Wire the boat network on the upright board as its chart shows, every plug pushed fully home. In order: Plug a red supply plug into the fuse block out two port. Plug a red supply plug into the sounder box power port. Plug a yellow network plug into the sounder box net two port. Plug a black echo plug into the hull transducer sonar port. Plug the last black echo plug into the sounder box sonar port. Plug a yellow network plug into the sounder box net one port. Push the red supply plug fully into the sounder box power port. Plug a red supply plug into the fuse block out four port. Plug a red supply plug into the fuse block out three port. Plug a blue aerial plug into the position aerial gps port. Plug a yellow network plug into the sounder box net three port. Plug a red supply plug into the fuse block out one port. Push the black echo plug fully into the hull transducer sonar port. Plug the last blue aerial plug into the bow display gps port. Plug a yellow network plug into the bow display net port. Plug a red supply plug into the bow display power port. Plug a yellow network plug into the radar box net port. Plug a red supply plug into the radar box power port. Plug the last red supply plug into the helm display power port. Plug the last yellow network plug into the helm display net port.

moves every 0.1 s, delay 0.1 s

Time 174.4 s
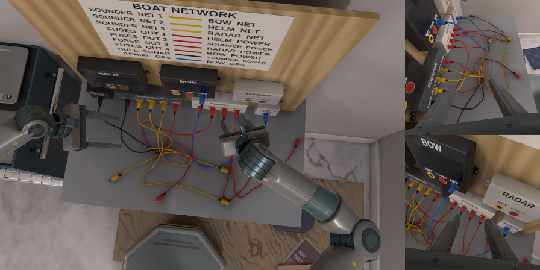C578 R527755313484581557596500527055e603726230 L437763305564577505508500400077e330706253

R565501468505471504500 L578516480500514506500
R562501468507472506507 L576515481500513505500
R558499470509474507500 L571514483500512504500
R553498471510476508506 L567513485501511503500
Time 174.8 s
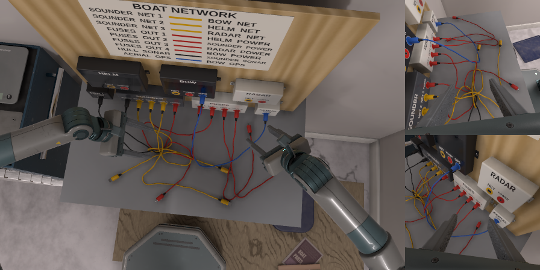C578 R547756302464577552583501556069e621719204 L462768298558581495492500400077e348706268

R549497473511477510500 L565513486501511502500e554498525
R546498473511478511500e516480436 L565514486501511502500e557497523
R539497478510481511500 L566520486501511502500
R530497483508486509500 L565529486501510502500
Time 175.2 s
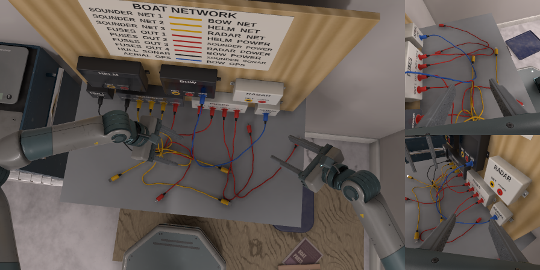C578 R564755292443567548565501576075e628714184 L484772292554583489480500402077e368708277

R518497491506491506500 L562542487500510501500
R508499497 L556553489500509501500
L550560490500508501500
L545561491501507500500
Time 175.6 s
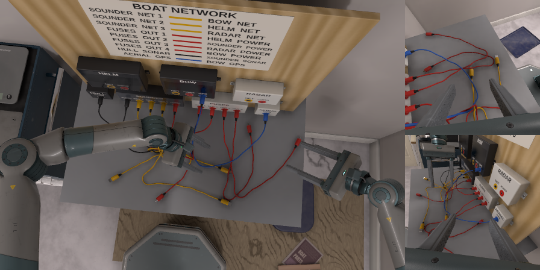C578 R572754287432558545555500583075e629714178 L504783287551584483469499405077e389715281

L536552493501505500500
L526539496501504500500
L515523500
L507512501
